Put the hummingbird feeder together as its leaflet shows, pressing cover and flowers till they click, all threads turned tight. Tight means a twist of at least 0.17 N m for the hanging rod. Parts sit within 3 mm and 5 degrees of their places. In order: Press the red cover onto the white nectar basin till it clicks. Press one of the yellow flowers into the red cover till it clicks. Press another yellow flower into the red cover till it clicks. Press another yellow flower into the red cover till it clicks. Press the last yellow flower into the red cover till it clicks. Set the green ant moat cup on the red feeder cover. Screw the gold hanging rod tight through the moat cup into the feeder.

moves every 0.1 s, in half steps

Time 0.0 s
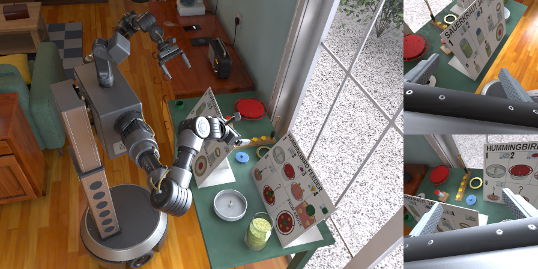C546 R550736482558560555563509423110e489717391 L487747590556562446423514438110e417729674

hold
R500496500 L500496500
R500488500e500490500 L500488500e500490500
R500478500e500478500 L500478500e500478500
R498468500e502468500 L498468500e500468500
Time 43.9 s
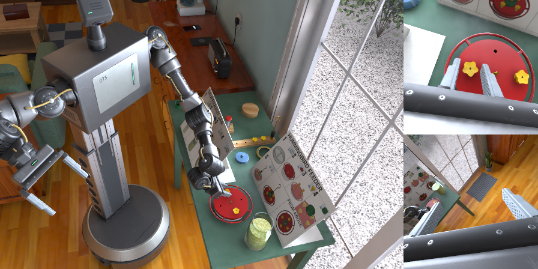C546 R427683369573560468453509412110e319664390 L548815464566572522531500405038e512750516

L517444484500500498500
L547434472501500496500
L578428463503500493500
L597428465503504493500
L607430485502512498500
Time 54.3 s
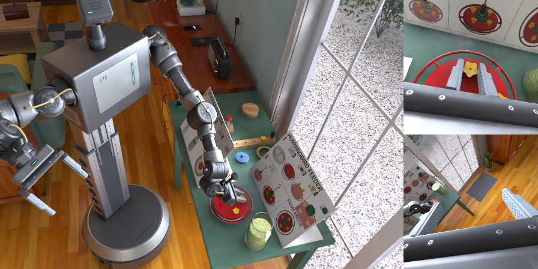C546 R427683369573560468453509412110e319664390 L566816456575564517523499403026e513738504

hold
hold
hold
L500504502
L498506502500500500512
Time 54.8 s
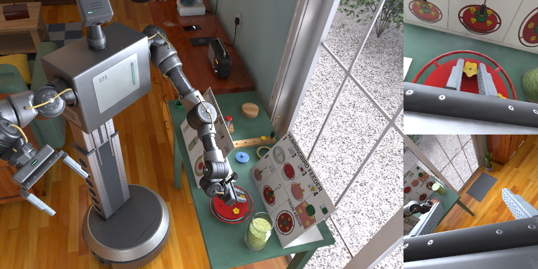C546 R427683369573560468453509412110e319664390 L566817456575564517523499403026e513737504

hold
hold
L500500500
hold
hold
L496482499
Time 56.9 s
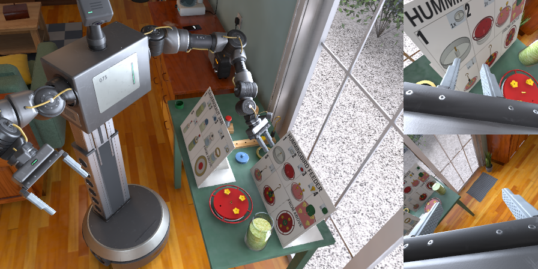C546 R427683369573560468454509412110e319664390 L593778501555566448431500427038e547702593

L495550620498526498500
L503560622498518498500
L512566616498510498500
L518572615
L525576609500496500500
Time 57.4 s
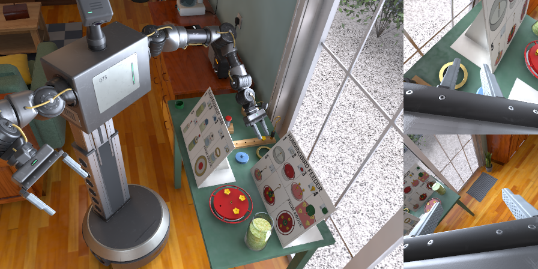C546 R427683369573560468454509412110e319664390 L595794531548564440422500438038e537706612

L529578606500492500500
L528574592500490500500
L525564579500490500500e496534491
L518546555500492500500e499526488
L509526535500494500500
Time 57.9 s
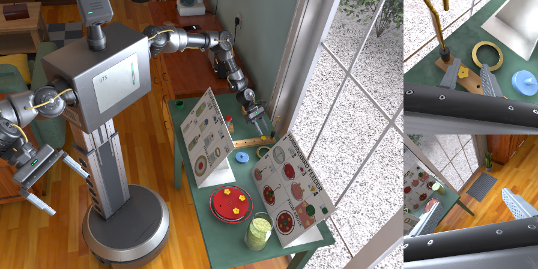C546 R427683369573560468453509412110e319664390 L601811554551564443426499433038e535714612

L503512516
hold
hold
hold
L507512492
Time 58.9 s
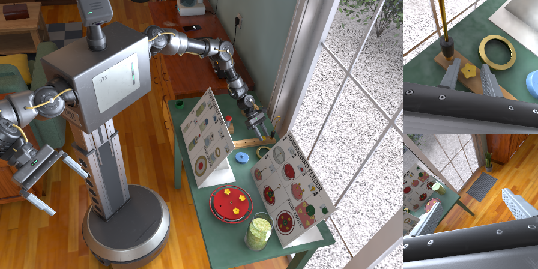C546 R427684369573560468453509412110e319664390 L604821553552564444427499432038e535723605

hold
L500504500
hold
L500500500502500500478
hold
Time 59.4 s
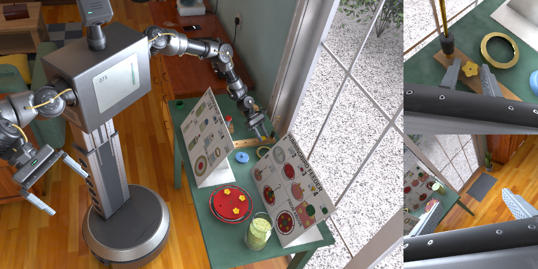C546 R427683369573560468453509412110e319664390 L604822553552565444427500431030e535724604

hold
hold
hold
hold
L500484500
L497468497
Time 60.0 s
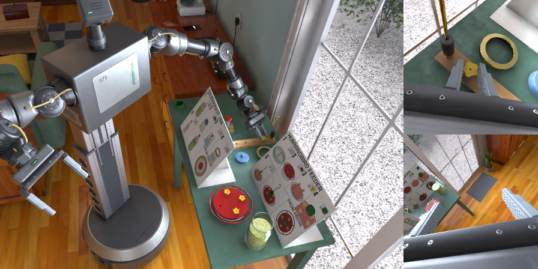C546 R427683369573560468453509412110e319664390 L604820553553565445427500431026e535723605

L490456480500504500500
L479452459500508500500
L468444437500510500500
L461440424500514502500
L459436415500516502500
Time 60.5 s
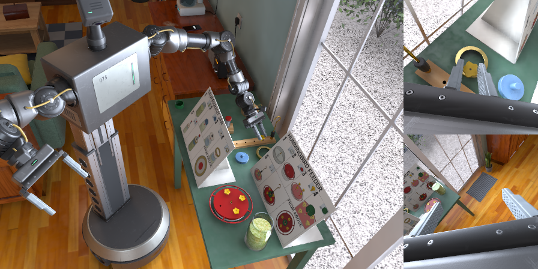C546 R427683369573560467453509412110e319664390 L597806539548565441422500438026e537713609

L459438413500516502500
L464442407500514502500e517470484
L470448406502512502500e522474471
L477454401502510502500
L484460397502510502500
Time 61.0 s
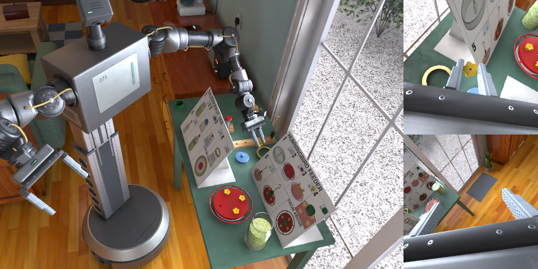C546 R427683369573560467453509412110e319664390 L589793515540566437415500447026e541706605

L492466393503508503500
L498472392505504503500
L500476394505500503500
L500478392507498503500e529490404
L498480392507494505500e525488397
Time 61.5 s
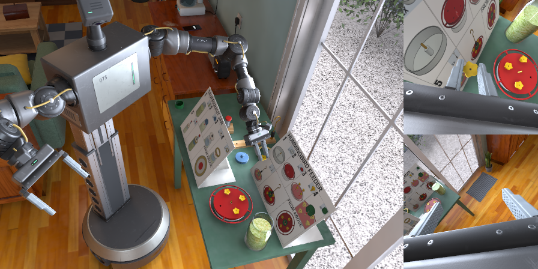C546 R427683369573560467453509412110e319664390 L588786486537570439414500448026e549705584

L494480393507490505500e518490394
L490480394509488504500e512490385
L488482396509484506500
L478488398509478506500
L464500405507470505500
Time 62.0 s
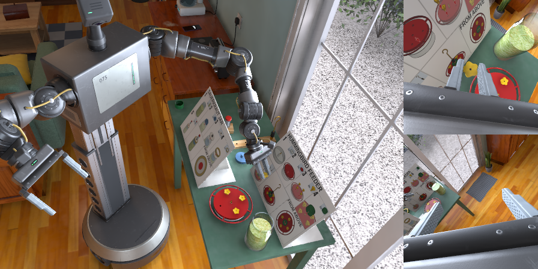C546 R427683369573560467453509412110e319664390 L584782459541576450423500436026e552702555

L444516420502462500500
L430534439499456496500
L420548462497454495500
L415554477494452493500
L414560492496452489500
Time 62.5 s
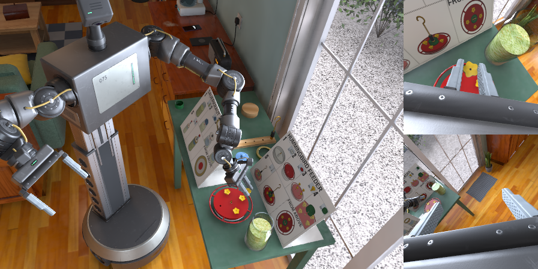C546 R427683369573560467453509412110e319664390 L565792447560573469454500411026e543714528

L414562498495454487500
L414562500497454486500
L416560501498454488500
L425556504500462490500
L442548506500470492500
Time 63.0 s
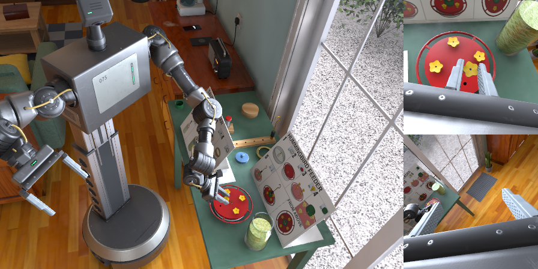C546 R427684369573560468453509412110e319664390 L545807446575566493490500401026e520737510

L467538507499482494500
L489530504
L500518502
L502506500
hold
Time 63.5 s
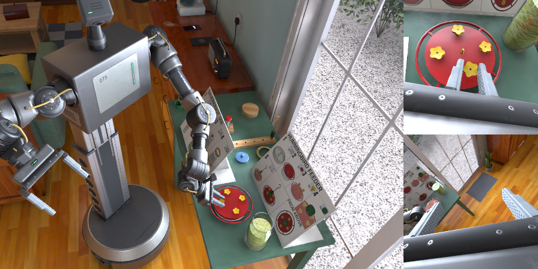C546 R427683369573560468453509412110e319664390 L542813447576565496495500400026e513741506

L498500500
hold
L500504502
L500510502
L500512500
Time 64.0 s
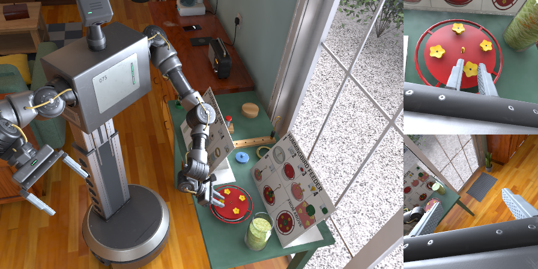C546 R427683369573560468453509412110e319664390 L542814447576565496495500400026e513741506

L500512500
L500510500
L498508500
hold
L500506500
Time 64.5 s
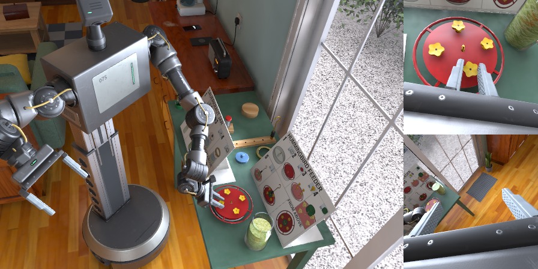C546 R427683369573560468453509412110e319664390 L542816447577564496495500400026e512741506

hold
hold
L500510500
L500518500
L500522500
L500524502
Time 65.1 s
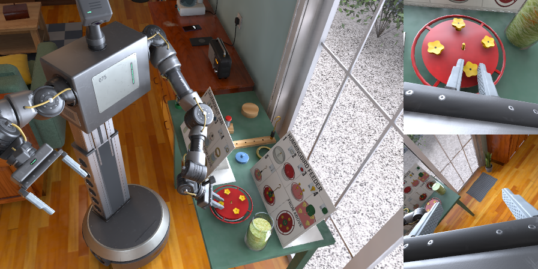C546 R426683369573560467453509412110e319664390 L542817447577564496495500400026e511741505

hold
hold
L500510502
L500502502
L500498500
L500492500
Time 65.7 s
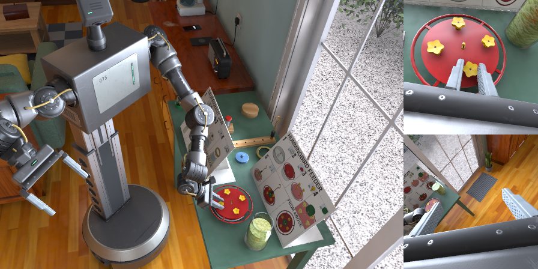C546 R427684369573560468453509412110e319664390 L542817447576565496495500400026e512741505

hold
L500494502
hold
hold
L500504500
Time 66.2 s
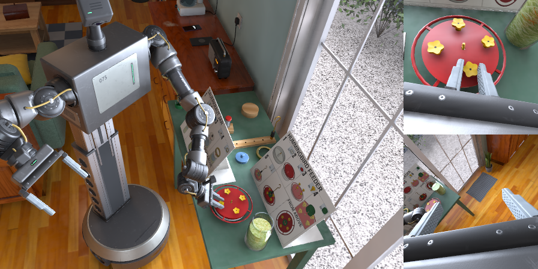C546 R427683369573560468453509412110e319664390 L542816447576565496495500400026e512741506

L500506500500500500512
hold
L500502500
hold
hold
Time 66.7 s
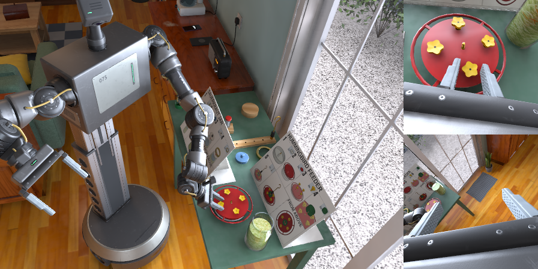C546 R427683369573560468453509412110e319664390 L542817447576565496495500400038e512741505

L500500502
hold
hold
hold
L494482501
L494462501500500500537
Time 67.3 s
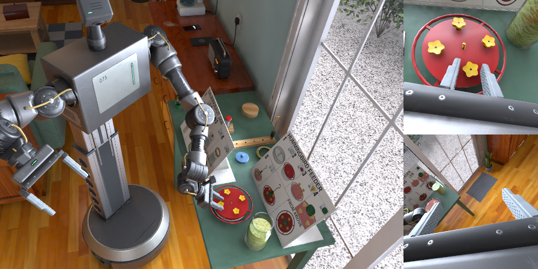C546 R427683369573560468453509412110e319664390 L541816447576565496495500400038e512741506

L516440499501506504500
L544428497502516508500e556460523
L574420494502522512500
L591418495503526516500
L596416500503530516500
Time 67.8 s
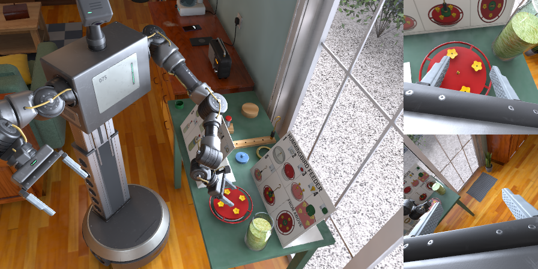C546 R427684369573560468454509412110e319664390 L554798446569571487481501402075e527729513

L592416509503532514500
L586418529502536512500
L578420549504538509500
L567428574501538506500
L554438593498538500500
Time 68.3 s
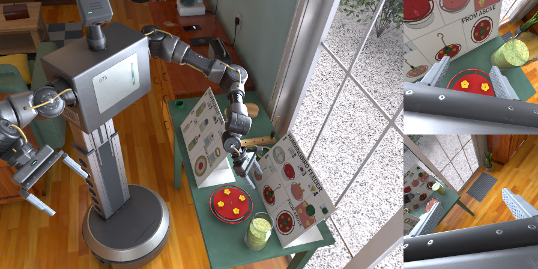C546 R427684369573560468454509412110e319664390 L575777455556577469451501413075e547710538

L539450608498538498500
L523462616497536497500
L510478623495534497500
L496494628495532497500
L486508628495530497500
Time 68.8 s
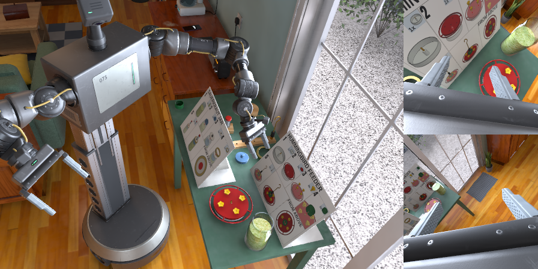C546 R427683369573560468454509412110e319664390 L581768485545575451426500433075e550703582

L480518627498528498500
L473528624498524498500
L468534621496522499500
L464540618496522499500
L462540619496520499500
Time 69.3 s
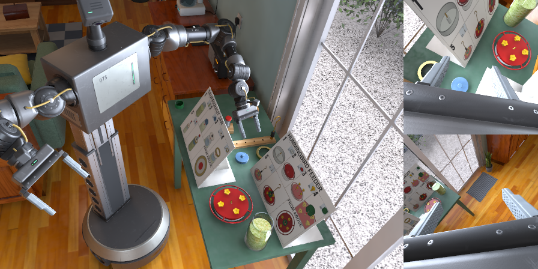C546 R427683369573560468454509412110e319664390 L573775517534572440413500451075e535702616

L461542617496520499500
L461542617496520499500
L459542617498520498500
L459542617498518498500
L455544616498518500500
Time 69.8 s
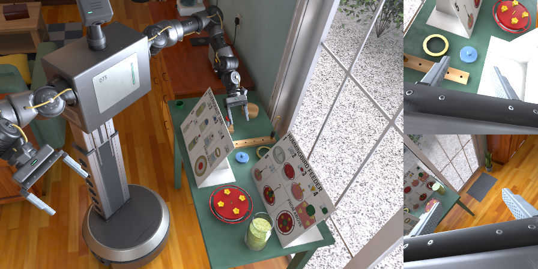C546 R427683369573560468454509412110e319664390 L563786548524570433406501467075e521694634

L452542612498516500500
L444544610500514500500
L436544605502510502500
L427546599505506503500
L421544592507504503500
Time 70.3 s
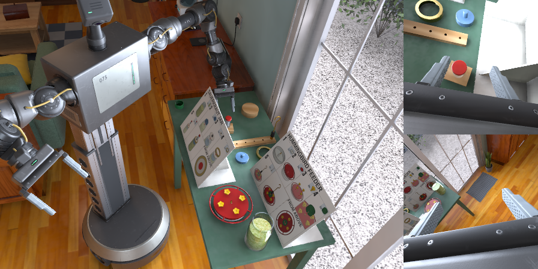C546 R427683369573560468454509412110e319664390 L547797576516571431403500477075e514689640

L412544584509500502500
L404542580511496502500
L397538575511498502500
L395532571511500502500
L391528572509504502500
